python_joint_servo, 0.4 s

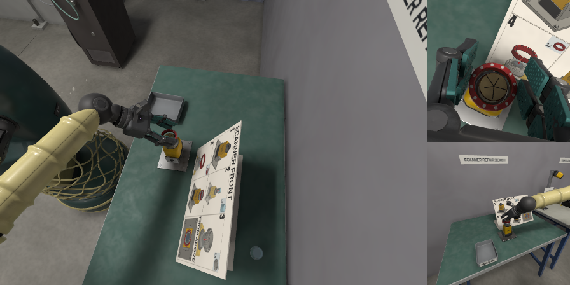R joints 142 57 53 131 68 65 80, 693 -241 184, 74 -3 -67, -4 -100 0, 58. Torso joints 430. Camera 792 -607 813, 7 44 -89, 99 -12 2
arm.servo_j([2.477, 0.998, 0.920, 2.290, 1.181, 1.139, 1.398])
arm.gripper.move(0.058)
torso.move(0.430)

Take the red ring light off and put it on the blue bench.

arm.servo_j([2.491, 0.997, 0.947, 2.272, 1.225, 1.155, 1.367])
arm.gripper.move(0.046)
